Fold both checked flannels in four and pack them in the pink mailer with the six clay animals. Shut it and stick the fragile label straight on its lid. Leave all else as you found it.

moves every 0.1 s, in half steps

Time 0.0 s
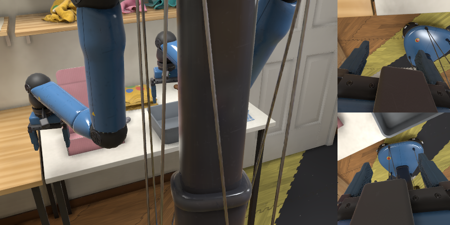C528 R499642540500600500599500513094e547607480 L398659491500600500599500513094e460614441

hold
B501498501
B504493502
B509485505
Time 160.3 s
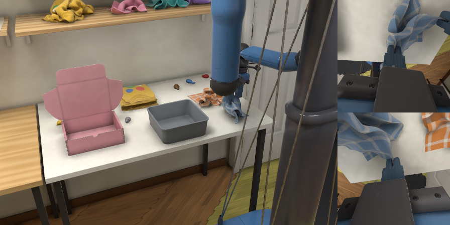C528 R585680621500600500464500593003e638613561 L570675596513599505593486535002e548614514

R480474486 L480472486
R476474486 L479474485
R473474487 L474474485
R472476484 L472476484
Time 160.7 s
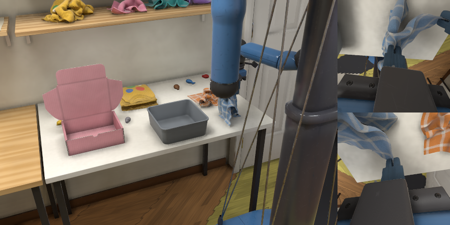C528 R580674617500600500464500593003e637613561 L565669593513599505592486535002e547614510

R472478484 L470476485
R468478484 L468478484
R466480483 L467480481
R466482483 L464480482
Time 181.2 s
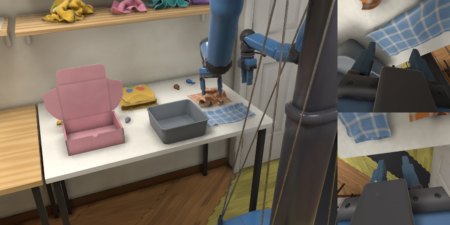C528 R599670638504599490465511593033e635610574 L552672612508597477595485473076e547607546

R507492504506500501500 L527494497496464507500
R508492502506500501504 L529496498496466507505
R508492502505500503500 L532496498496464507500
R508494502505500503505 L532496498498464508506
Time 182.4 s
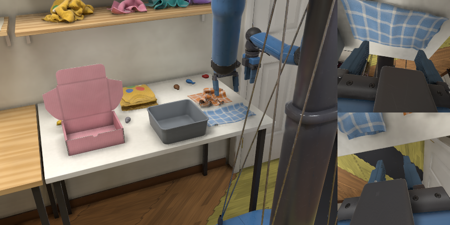C528 R602668639501600500465500594038e639612568 L569671611509597476593500536094e552607546

hold
hold
L495518509506500501500
L491540516514500504500
L487560518519500507500
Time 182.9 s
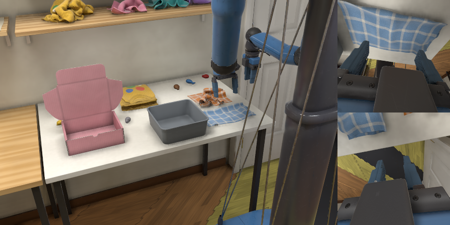C528 R602668639501600500465500594038e639612568 L568675613508598480593500536094e552607546

L488572521524500510500
L490574517523500509500
L492566514519500507500
L494554510514500504500
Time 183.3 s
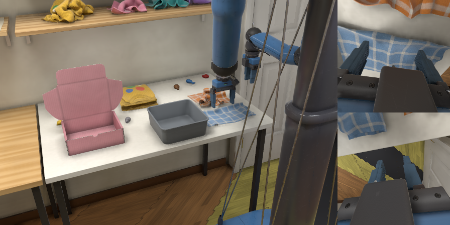C528 R602668639501600500465500594038e639612568 L565691617502600496593500536094e553608544

L497540505510500503500
L498520503
L500506500
hold
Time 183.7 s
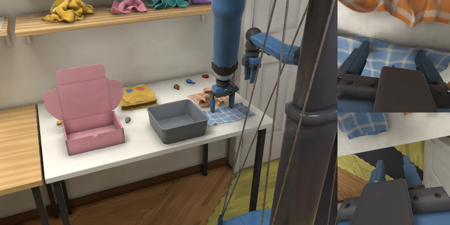C528 R602668639501600500465500594038e639612568 L565696618500600500593500536094e553608544

hold
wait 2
L500502500
L500504500
L500504500
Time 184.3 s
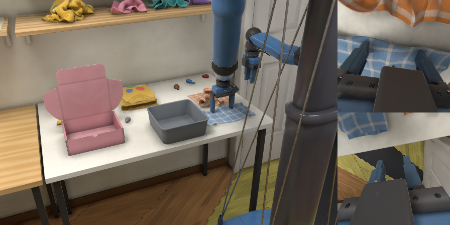C528 R602668639501600500465500594038e639612568 L565697617500600500593500536094e553608544

L500504500
hold
L500502500502500501495
L500504500
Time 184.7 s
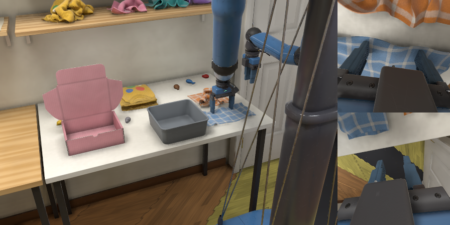C528 R602668639501600500465500594038e639612568 L565697618500600500593500536094e553608545

hold
L501504498
hold
hold
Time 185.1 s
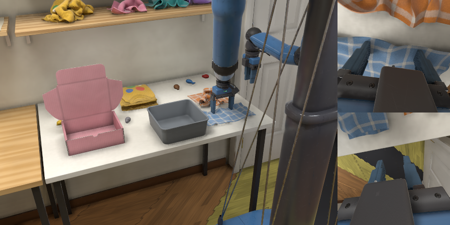C528 R602668639501600500465500594038e639612568 L565698618500600501593500536089e553607545

L501504498498500499495
hold
L498506499500500500495
hold
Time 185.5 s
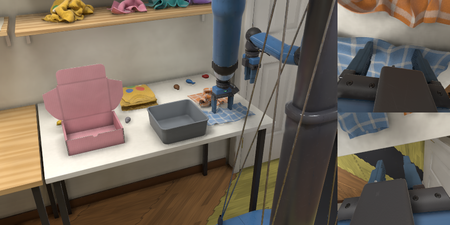C528 R602668639501600500465500594038e639612568 L565698618500600500593500536079e553607545

L499504497500500500495
hold
L499506497
hold
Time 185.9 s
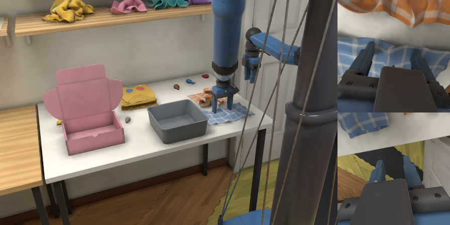C528 R602668639501600500465500594038e639612568 L565698618500600500593500536075e553607545

L499506497500500500497
L499506497500500500490
L499506497500500500497
hold
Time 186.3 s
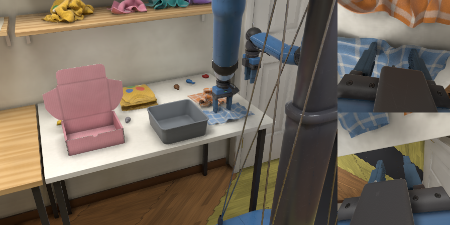C528 R602668639501600500465500594038e639612568 L565698618500600501593500536065e553607545

hold
hold
L499506497498500499496
hold
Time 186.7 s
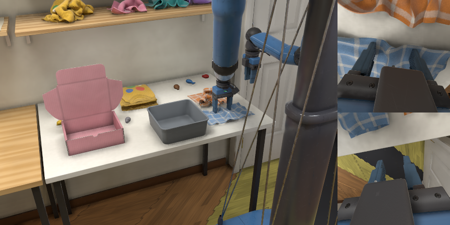C528 R602668639501600500465500594038e639612568 L565698618500600500593500536069e553607545

L499504497
hold
L499506497500500500497
hold
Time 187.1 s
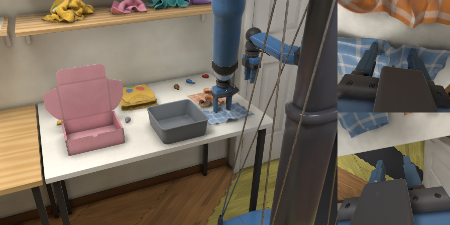C528 R602668639501600500465500594038e639612568 L565698618500600500593500536062e553607545

L499506497500500500497
hold
L499506497500500500495
hold
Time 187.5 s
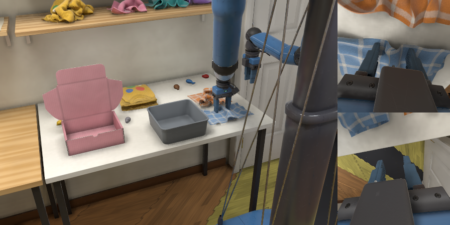C528 R602668639501600500465500594038e639612568 L565698618500600501593500536054e553607545

L499506497498500499495
hold
L499506497500500500495
hold
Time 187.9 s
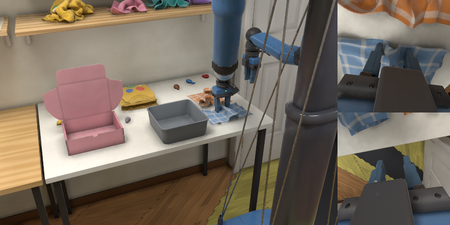C528 R602668639501600500465500594038e639612568 L565698618500600500593500536045e553607545

L499506497500500500497
hold
L499506497500500500497
hold
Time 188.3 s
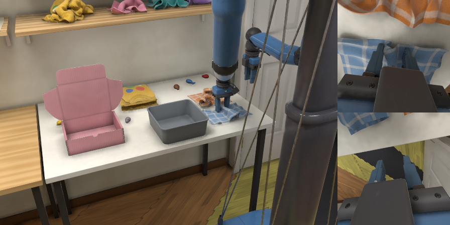C528 R602668639501600500465500594038e639612568 L565698618500600501593500536039e553607545

L499506497498500499495
hold
hold
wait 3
L499496497
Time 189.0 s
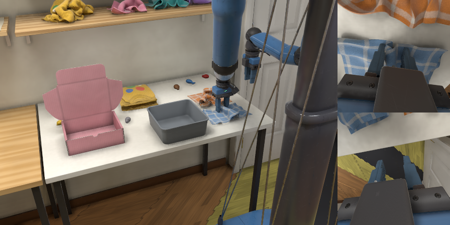C528 R602668639501600500465500594038e639612568 L565698618500600500593500536034e553607545

L500494496500500500506
L501490494
L504484489500502500515
L512484475
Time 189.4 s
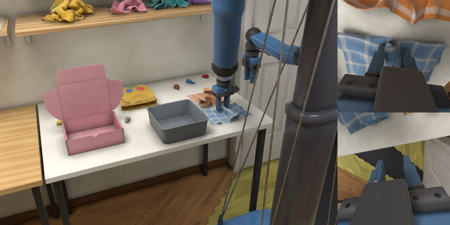C528 R602668639501600500465500594038e639612568 L565695616500600500593500536041e553608542

L520490458500500500509
L520500454
L519506460
L512510475
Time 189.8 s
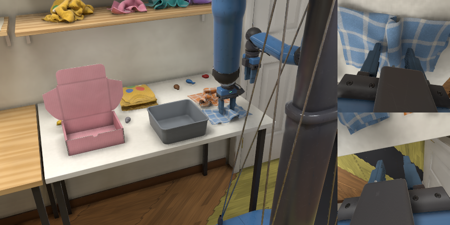C528 R602668639501600500465500594038e639612568 L570695607500600500593500536050e553611533

L506512490
L502510497
L500506500
L500504500
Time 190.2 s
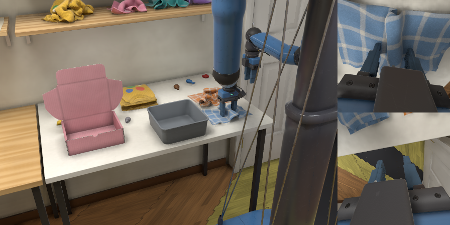C528 R602668639501600500465500594038e639612568 L570697606500600500593500536050e553611532

hold
L500498500500500500497
L500498500500500500496
hold
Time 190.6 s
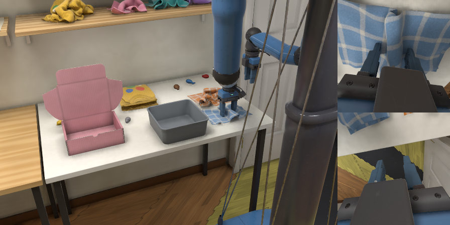C528 R602668639501600500465500594038e639612568 L570697606500600500593500536050e553611533

hold
hold
hold
L500500500500500500492
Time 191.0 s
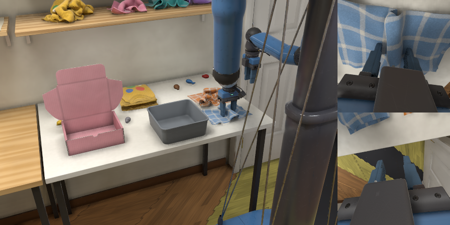C528 R602668639501600500465500594038e639612568 L570697606500600500593500536039e553611533

hold
hold
hold
L500500500500500500490
hold
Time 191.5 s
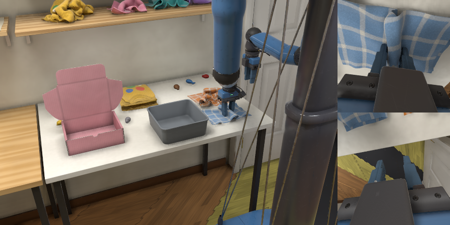C528 R602668639501600500465500594038e639612568 L570697606500600500593500536028e553611533

hold
hold
L500498500500500500490
hold
hold
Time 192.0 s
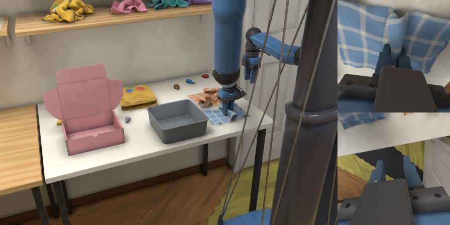C528 R602668639501600500465500594038e639612568 L570697606500600500593500536018e553611533

hold
L500500500500500500491
hold
hold
hold
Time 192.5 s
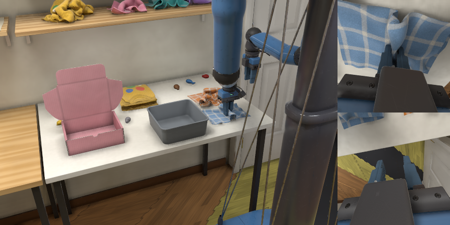C528 R602668639501600500465500594038e639612568 L570697606500600500593500536012e553611533

L500500500502500501494
L501500498502500501494
L501502498500500500500
hold
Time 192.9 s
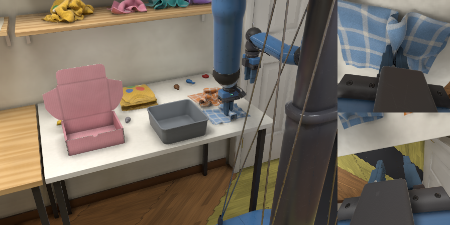C528 R602668639501600500465500594038e639612568 L571697606500600501593500536009e553611532

hold
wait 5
L498486499
L498470499
L500458500
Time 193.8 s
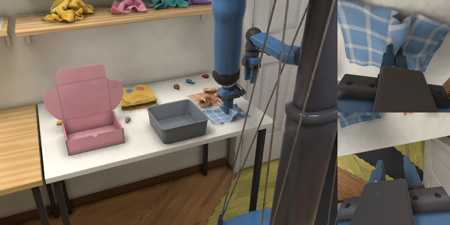C528 R602668639501600500465500594038e639612568 L570694606500600500593500536007e552612531

L500448500
L500442500
L500440500
L498442499
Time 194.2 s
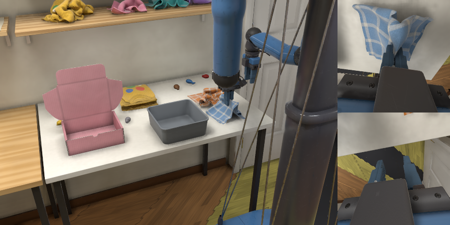C528 R602668639501600500465500594038e639612568 L570681606500600501593500536007e552612528

L496444500
L492444498
L490444497
L490448497
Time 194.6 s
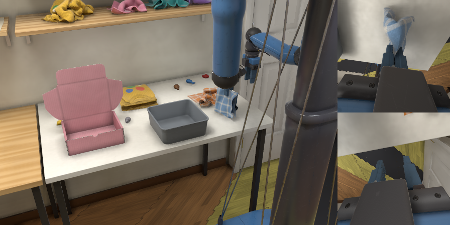C528 R602668639501600500465500594038e639612568 L569668605500600501593500536007e551613527

L489454498
L491462499
L494472499
L497486498
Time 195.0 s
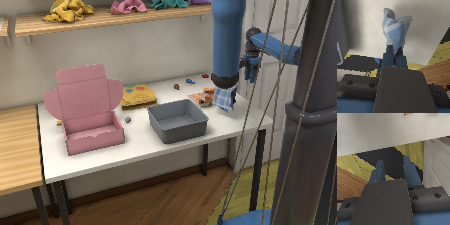C528 R602668639501600500465500594038e639612568 L567660605500600501593500536007e551613527

L498496499
hold
hold
hold
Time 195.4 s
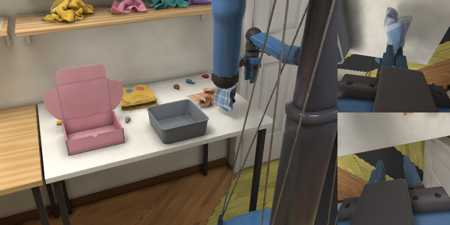C528 R602668639501600500465500594038e639612568 L567660605500600500593500536007e551613527

hold
hold
hold
hold
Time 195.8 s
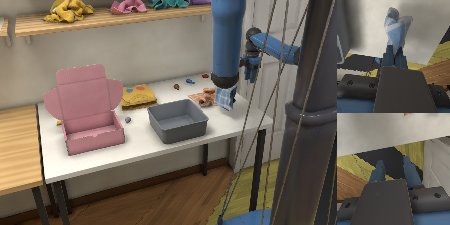C528 R602668639501600500465500594038e639612568 L567660605500600500593500536007e551613527

hold
hold
hold
hold
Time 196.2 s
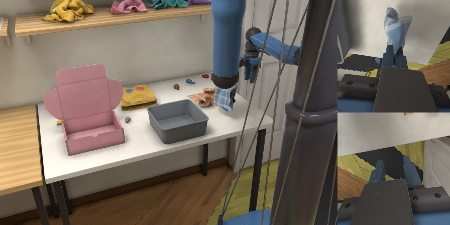C528 R602668639501600500465500594038e639612568 L567660605500600500593500536007e551613527

hold
hold
hold
hold
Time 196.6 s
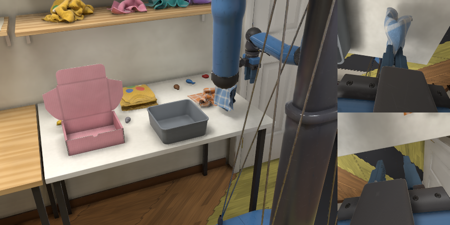C528 R602668639501600500465500594038e639612568 L567660605500600500593500536007e551613527

hold
hold
hold
hold
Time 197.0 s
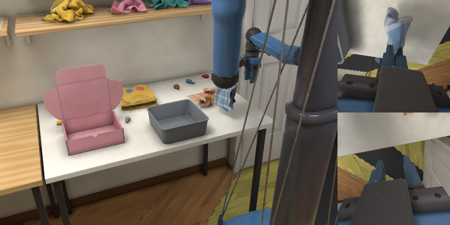C528 R602668639501600500465500594038e639612568 L567660605500600500593500536007e551613527

R500500493498500508508
R498500483493500517519
R499502474491500523500
R498502468490498529530
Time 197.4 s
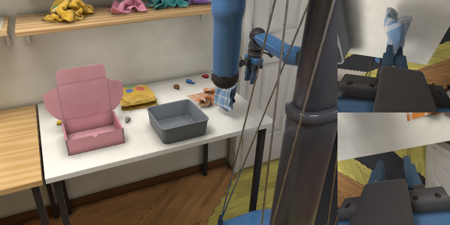C528 R602668635490599496465500594045e641613565 L567660605500600500593500536007e551613527

R499502467489498531500
R499502467489500531520
R497502466486500531500
R497502466486500531509
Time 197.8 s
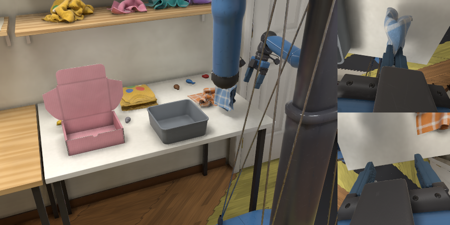C528 R601669628467593487464500593080e645614559 L567660605500600500593500536007e551613527

R498502471490500529500
R499502474492500525505
R499500478492500521500
R498502483494500515500
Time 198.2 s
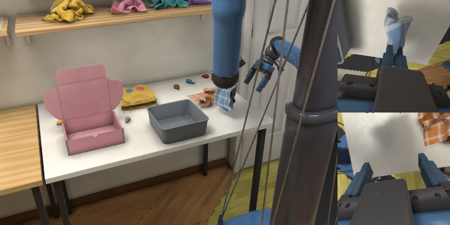C528 R601669622449584481464499593094e647614555 L567660605500600500593500536007e551613527

R499500490
R499500497499500502500
hold
hold
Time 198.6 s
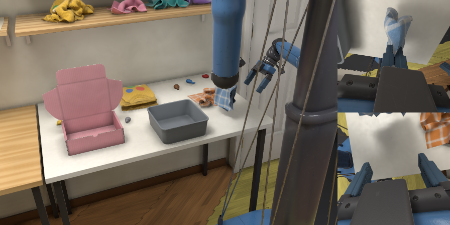C528 R601669621446582479464500593094e647614555 L567660605500600500593500536007e551613527

L485480505502500501500
L471458511505500503500
L455442513510500503500
L442436512513500505500
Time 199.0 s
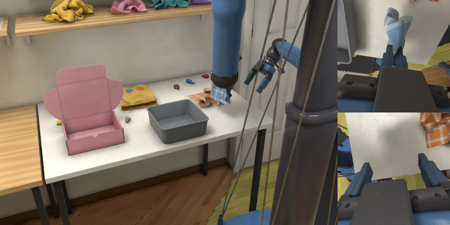C528 R601669621446582479464500593094e647614555 L561652607498600504593500536007e550613528

L436446507513500505500
L431462499510500506500
L425476493505498507500
L422486487501498505500
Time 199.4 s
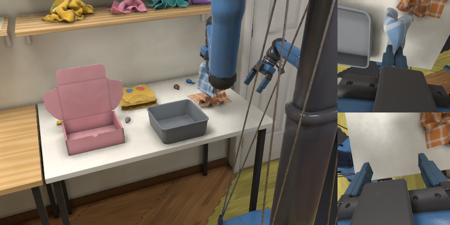C528 R601669621446582479464500593094e647614555 L545642607494599512593501536007e548613525

L419490485501500505500
L413492482500500507500
L410494480500498507500
L409496477499498506500
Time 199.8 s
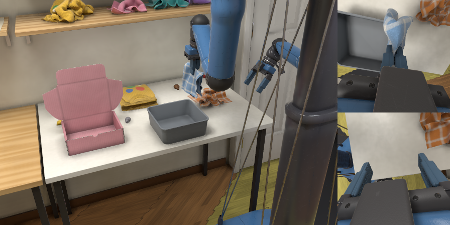C528 R601669621446582479464500593094e647614555 L526641603490599513593504537007e545613523

L409496477499500506500
L409496477500500507500
L412498476498498508500
L416500474494498506500
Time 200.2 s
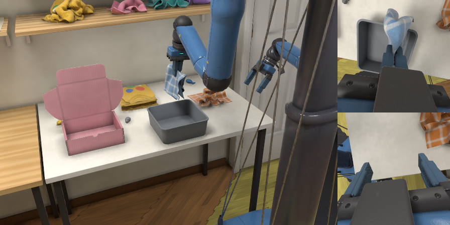C528 R601669621446582479464500593094e647614555 L506640598486598512592509537007e543613523

L417500472493500505500
L416500469490500506500
L417498468490498506500
L418498466493498505500
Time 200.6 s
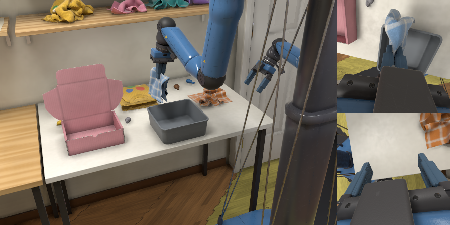C528 R601669621446582479464500593094e647614555 L487640591483598505592514537007e538612526

L419498464493500505500
L420500462490500506500
L419500464490498506500
L418500466493498505500
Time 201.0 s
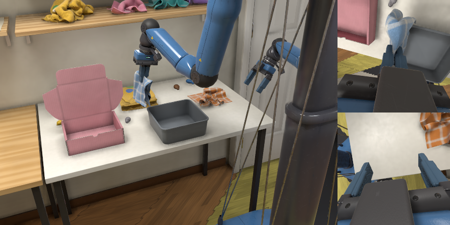C528 R601669621446582480464500593094e647614555 L469640583480598499591519536007e532611529

L415500467493500505500
L415500467491500507500
L417502468493500508500
L417504468494500506500
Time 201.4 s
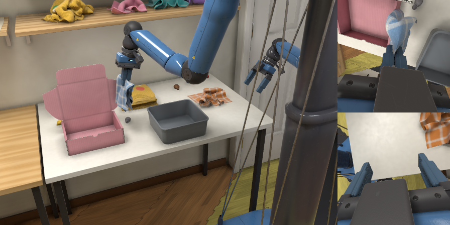C528 R601669621446582479464500593094e647614555 L451641575477597493590524535007e523608531

L417506468494500506500
L419508469494500506500
L420510470494500506500
L420516470496500507500
